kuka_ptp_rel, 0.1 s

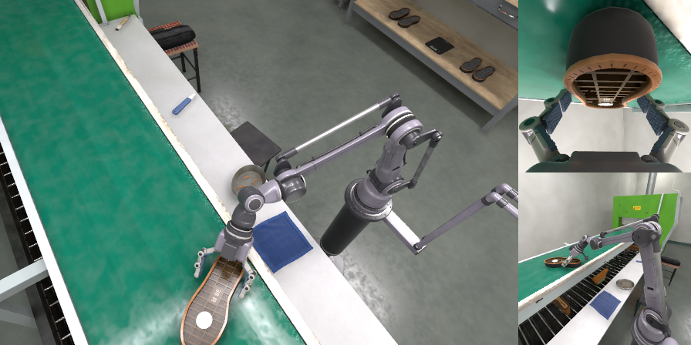R joints 11 21 112 34 60 -53, 609 -6 305, 59 37 -72, -53 85 0, 106. Camera 689 157 1115, -36 -39 -84, -82 57 9

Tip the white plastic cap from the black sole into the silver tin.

PTP_REL {A1 -0.08, A2 0.22, A3 0.10, A4 -0.05, A5 -0.04, A6 0.09}
